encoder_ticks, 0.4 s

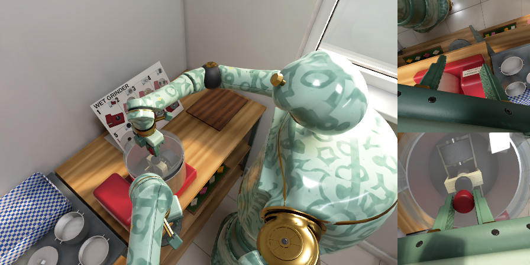R joints 86 7 -82 75 -138 118 139, 487 -2 265, -2 -1 -100, -93 37 1, 31. L joints 70 58 -56 134 144 -139 78, 326 241 311, 0 1 -100, 75 66 1, 58. Torso joints 447. Base. Camera 165 386 968, 21 -58 -78, -94 -34 0
3025,2132,1115,2900,480,3389,3627,31,2841,2704,1407,3577,3683,463,2933,58,447,0,0,2048

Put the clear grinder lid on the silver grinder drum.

3020,2132,1116,2902,477,3385,3630,21,2840,2705,1408,3577,3683,463,2933,58,447,0,0,2048
